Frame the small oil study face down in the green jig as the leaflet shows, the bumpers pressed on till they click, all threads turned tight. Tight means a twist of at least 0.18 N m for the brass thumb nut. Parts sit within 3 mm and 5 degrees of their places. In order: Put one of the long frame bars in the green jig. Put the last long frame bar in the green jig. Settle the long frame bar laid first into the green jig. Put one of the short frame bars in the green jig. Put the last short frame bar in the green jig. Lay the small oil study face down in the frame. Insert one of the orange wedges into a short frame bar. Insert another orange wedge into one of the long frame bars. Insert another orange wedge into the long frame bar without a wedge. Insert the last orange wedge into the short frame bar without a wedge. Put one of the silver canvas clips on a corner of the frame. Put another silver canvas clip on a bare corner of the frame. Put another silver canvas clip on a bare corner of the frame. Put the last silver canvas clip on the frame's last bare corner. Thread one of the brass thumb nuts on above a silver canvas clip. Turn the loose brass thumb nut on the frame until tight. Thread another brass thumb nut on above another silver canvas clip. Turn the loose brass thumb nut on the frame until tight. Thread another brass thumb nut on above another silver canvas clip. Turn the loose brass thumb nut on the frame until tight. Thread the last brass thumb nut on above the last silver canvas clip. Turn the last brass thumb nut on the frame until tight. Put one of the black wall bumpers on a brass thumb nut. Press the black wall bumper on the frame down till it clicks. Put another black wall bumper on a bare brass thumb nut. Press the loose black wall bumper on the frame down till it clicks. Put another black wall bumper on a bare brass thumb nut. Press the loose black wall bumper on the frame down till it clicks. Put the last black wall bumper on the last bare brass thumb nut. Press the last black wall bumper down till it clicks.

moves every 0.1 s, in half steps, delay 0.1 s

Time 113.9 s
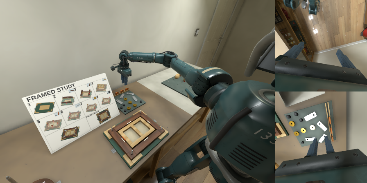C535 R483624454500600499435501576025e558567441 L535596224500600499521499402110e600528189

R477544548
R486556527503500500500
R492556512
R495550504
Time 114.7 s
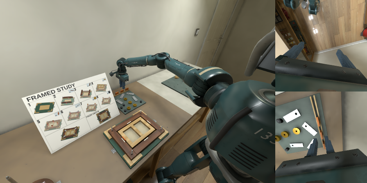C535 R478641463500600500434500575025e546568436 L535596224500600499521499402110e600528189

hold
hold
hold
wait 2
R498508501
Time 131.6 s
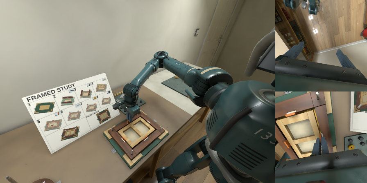C535 R498642376500600499434501575005e543566434 L535596224500600499521499402110e600528189

R500512500
R500512500
R500512500
R500512500
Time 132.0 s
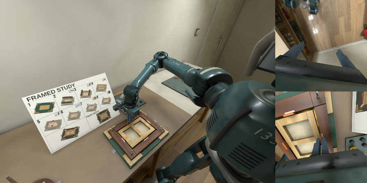C535 R498645376500600499434501575005e542566433 L535596224500600499521499402110e600528189

R500510500e493496495
R500508500 Le499502498
R500508500
hold
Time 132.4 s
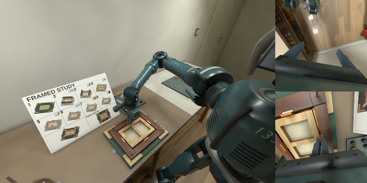C535 R498647376499600499434501575005e541566433 L535596224500600499521499402110e600528189

hold
hold
R500502500500500500514
hold
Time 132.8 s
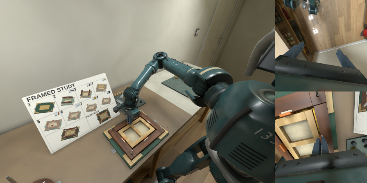C535 R498647376499600498434501575005e541566433 L535596224500600499521499402110e600528189

hold
hold
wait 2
R500488500
R499476506
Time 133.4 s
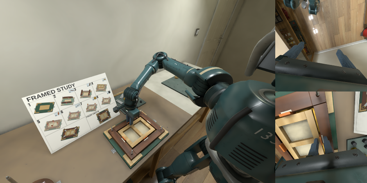C535 R498647376499600498434501575019e541566433 L535596224500600499521499402110e600528189

R496468527
R492470550500500500503
R489478581
R488486605502500499500
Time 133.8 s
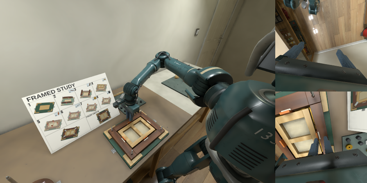C535 R497641383499600498434501575022e549567437 L535596224500600499521499402110e600528189

R487494620
R486498628
R486498625
R488496627502500499503
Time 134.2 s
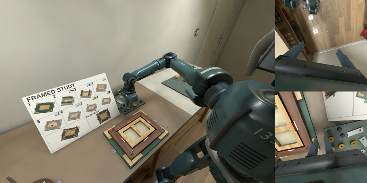C535 R494639409500600499434501575022e561569442 L535596224500600499521499402110e600528189

R485496626
R486498628
R485498626
R486496625503500500500
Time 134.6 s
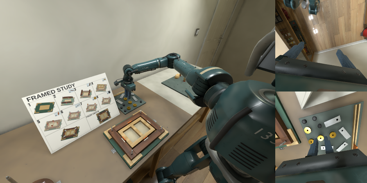C535 R491639435500600499434501575024e564570443 L535596224500600499521499402110e600528189

R486496618
R488496611
R488500593
R490504576
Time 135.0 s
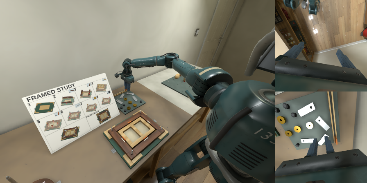C535 R489638460500600499434501576025e559569441 L535596224500600499521499402110e600528189

R493508555e467490488 Le500500500
R496510539503500500500
R495508525
R499510514
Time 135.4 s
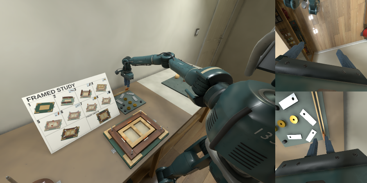C535 R487639469500600499434500575025e554568439 L535596224500600499521499402110e600528189

R499510506
R500508500
hold
hold
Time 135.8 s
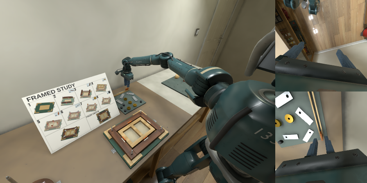C535 R487641471500600500434500575025e552568439 L535596224500600499521499402110e600528189

hold
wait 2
R501510502
R501520504
R501528504
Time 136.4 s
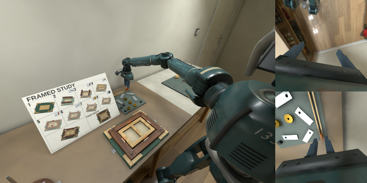C535 R487644471500600500434500575025e552568438 L535596224500600499521499402110e600528189

R500530503
R501526502
R500518500
hold
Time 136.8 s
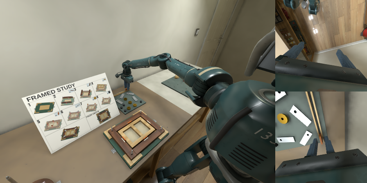C535 R487649472500600500434500575025e550569437 L535596224500600499521499402110e600528189

hold
R500500500
R500500500500498500476
hold
hold
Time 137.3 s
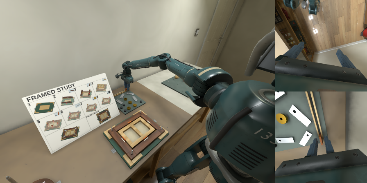C535 R487649472500600500434500575019e549570437 L535596224500600499521499402110e600528189

hold
hold
hold
hold
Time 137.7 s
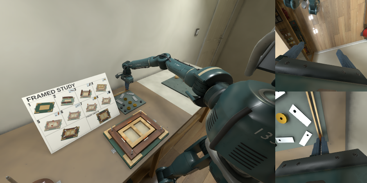C535 R487649472500600500434500575005e549570437 L535596224500600499521499402110e600528189

hold
R500492500
R500484500
R500476500
R500472500
R500474500
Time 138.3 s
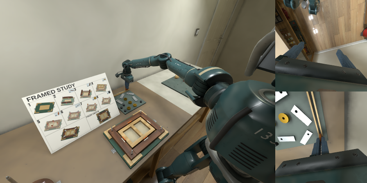C535 R487645472500600500434500575005e551569438 L535596224500600499521499402110e600528189

R500480500
R500490500
R500496500
hold
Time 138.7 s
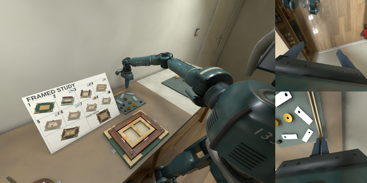C535 R487642472500600500434500575005e552568438 L535596224500600499521499402110e600528189

hold
B499500499
B493496489
B484488471
B474481454
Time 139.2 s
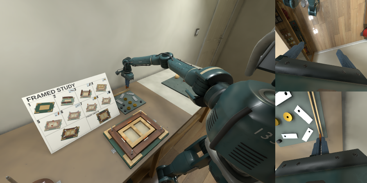C535 R491642475500600501435500576005e559568443 L535596226500600500519500402110e598528191

B469478446
R501502502498502501500 B470480449
B478485461
B489493481
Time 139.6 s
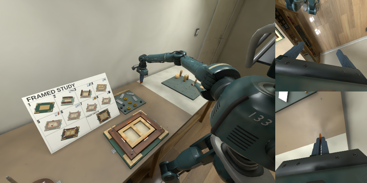C535 R524642499500600500446500584005e582568456 L534596246500600499506499400110e592528202

hold
hold
hold
hold
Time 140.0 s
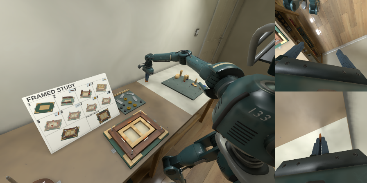C535 R531642503500600500449500586005e589568459 L533596251500600499503499400110e591528204

R501500502
hold
hold
hold
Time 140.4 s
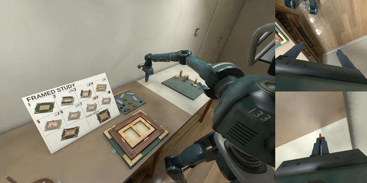C535 R532642503500600500449500586005e589568459 L533596251500600499503499400110e591528204

R498500476500508500500
R497498446500516500500
R496496413500526500500
R495496393500534500500
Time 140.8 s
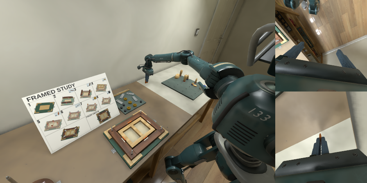C535 R531642494500600500459500591005e596569460 L533596251500600499503499400110e591528204

R494496376500540500500
R493496369498542501500
R496496369498542501500
R496496369497542500500
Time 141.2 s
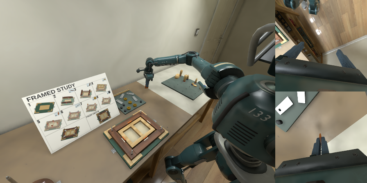C535 R530641471499600501483499598005e603570460 L533596251500600499503499400110e591528204

R493494366497542500500
R495494365499542498500
R494494367500542500500
R494496367500544500500
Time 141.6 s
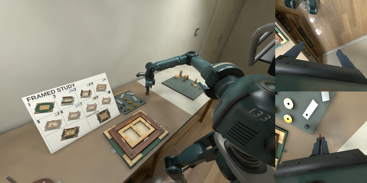C535 R529639440500600501516499599005e600569460 L533596251500600499503499400110e591528204

R494496370498544501500e440484493 Le498500501
R494494367497544500500
R494492370497542500500
R495496372499542498500
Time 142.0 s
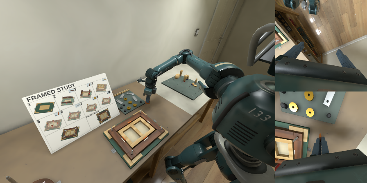C535 R528638412500600500545500589005e585566458 L533596251500600499503499400110e591528204

R495496377500540500500
R495496390500536500500e408476457
R496500407500532500500
R496504426498526501500
